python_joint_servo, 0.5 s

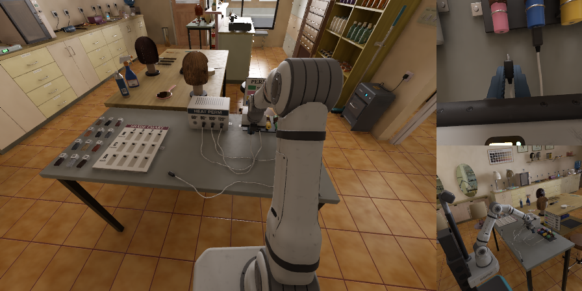R joints 3 29 100 -6 31 11, 673 -45 62, 34 -7 -94, -17 -99 1, 13. Torso joints 353. Base. Camera 6 147 609, 72 -2 -69, -3 -100 0
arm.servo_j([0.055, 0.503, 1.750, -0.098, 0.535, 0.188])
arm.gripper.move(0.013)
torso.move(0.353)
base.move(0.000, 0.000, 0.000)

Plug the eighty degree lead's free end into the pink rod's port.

arm.servo_j([0.053, 0.554, 1.685, -0.080, 0.540, 0.150])
arm.gripper.move(0.000)
